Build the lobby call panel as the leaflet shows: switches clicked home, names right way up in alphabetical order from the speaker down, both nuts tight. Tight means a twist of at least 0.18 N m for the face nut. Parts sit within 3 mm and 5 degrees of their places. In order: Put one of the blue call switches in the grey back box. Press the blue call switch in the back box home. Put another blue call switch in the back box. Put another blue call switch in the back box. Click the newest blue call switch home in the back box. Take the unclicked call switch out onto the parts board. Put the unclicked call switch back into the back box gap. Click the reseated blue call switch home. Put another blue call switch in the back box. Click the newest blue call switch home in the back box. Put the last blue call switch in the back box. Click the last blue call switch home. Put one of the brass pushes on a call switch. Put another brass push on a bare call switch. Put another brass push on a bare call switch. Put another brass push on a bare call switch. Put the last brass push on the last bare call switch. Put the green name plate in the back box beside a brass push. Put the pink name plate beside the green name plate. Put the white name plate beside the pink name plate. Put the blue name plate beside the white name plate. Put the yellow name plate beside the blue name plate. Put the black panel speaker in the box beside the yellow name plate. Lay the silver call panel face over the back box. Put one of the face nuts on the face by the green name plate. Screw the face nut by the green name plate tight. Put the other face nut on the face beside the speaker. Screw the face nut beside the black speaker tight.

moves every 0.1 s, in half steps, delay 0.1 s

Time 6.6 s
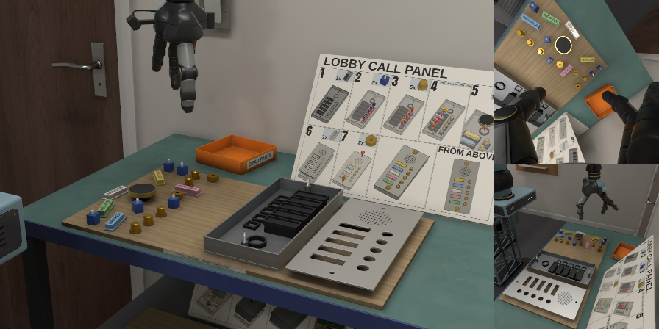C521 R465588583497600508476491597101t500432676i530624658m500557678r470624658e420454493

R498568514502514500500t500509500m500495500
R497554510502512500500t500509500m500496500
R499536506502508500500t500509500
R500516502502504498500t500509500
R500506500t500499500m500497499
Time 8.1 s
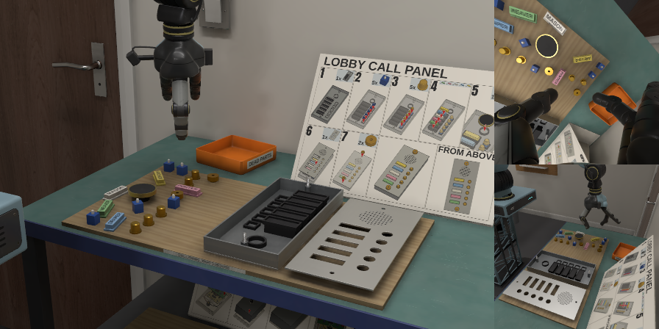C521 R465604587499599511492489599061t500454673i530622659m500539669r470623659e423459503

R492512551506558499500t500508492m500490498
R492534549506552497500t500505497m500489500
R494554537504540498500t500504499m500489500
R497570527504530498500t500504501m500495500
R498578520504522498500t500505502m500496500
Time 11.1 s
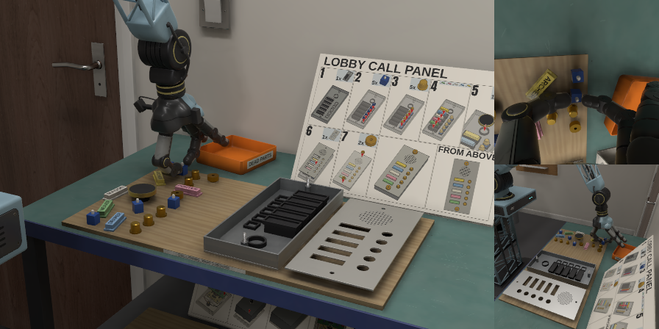C521 R463636603509598515553482583016t500479658i530622660m500518660r470622659e419477530

Rt500505500m500495500
hold
Rt500500499m500499499
Rt500502498i500502498m500496497r500502498
Rt500504497i500498501m500492495r500498502
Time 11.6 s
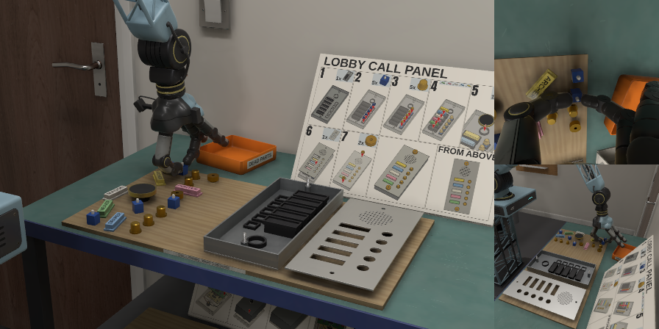C521 R463635603509598515553482583012t500481659i530621660m500517661r470621660e419477530

Rt500504498i500495504m500493497r500495504
R500494498t500502499m500496499
R504484498t500503498
R511468493t500504498i500501499m500494498r500496503
R522456485502498500500t500505497i500501499m500493497r500495504
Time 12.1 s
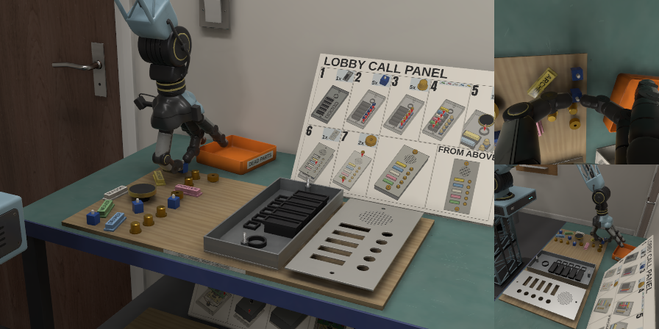C521 R464633603509598515553482583011t500481658i530613667m500516660r470616664e419476529

R537444473502498502500i500500499r500494504
R554438461504498502500t500506497i500501500m500491496
R567446454504496504500i500501499
R574460447504496504500i500501499m500490495r500494503
R582478444506496503500t500507496i500497502r500492504
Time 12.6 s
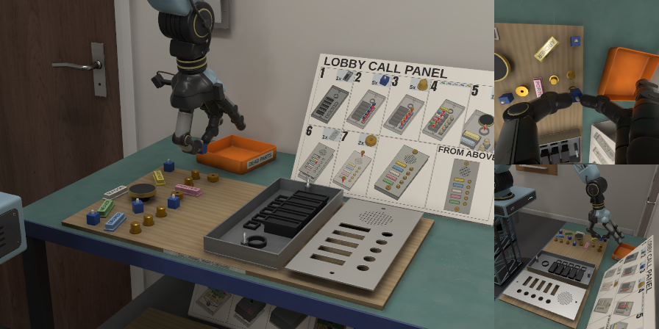C521 R477619593508598519551480584011t500481658i530610669m500516660r470609669e425468516

R584490444506496503500i500494504r500492505
R586498442506496503500r500492504e557500453
R584502442506496503500i500497502r500493504
R582508442506498503500
R580516444506498503500r500496502
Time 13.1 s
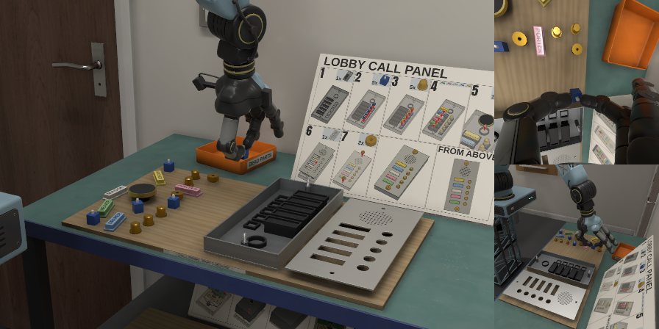C521 R497617579505597524548476584011t500481658i530605672m500516660r470599675e440467501

R571530451506496503500
R560540459
R547546468504498502500
R534542478
R522530483
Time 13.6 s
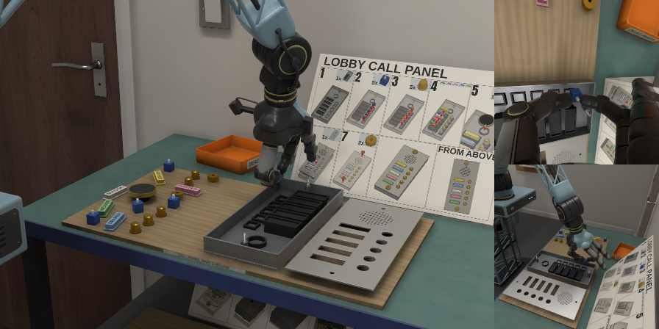C521 R515627566502596529547473584011t500481658i530605672m500516660r470595676e457473491

R509516493502500500500
R502506498
hold
R500502500
hold
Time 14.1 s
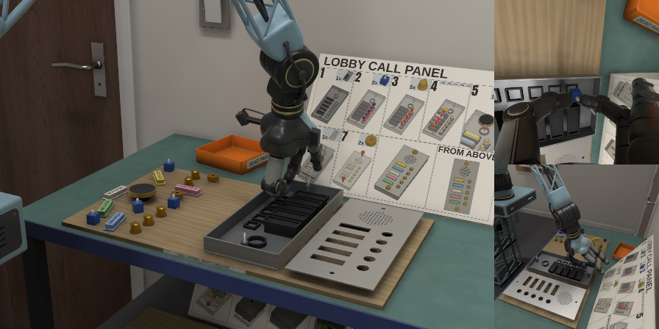C521 R517630564502595530547473584011t500481658i530605672m500516660r470595676e462476490

R500500500
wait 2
R498502498511502495500e506496479
R495506495521506489500
R495506491523506489500e531500438
R497506494515504494500
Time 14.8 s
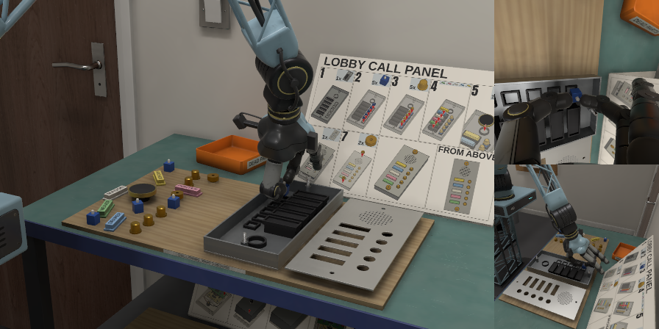C521 R517631564505594535547467582011t500481658i530605672m500516660r470595677e464476485

R498508498508502497500
R498508500
R500506498502500500500
hold
hold
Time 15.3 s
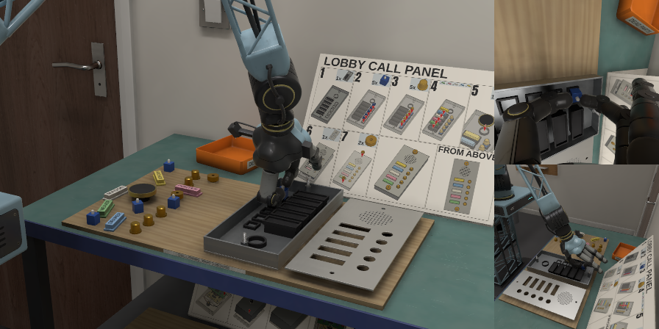C521 R516632563510589544547457577011t500481658i530605672m500516660r470595677e468477478

R500502498
R502502496
R501504494
R502504496500500498500
R498504500493500493500
R496506502489500489500
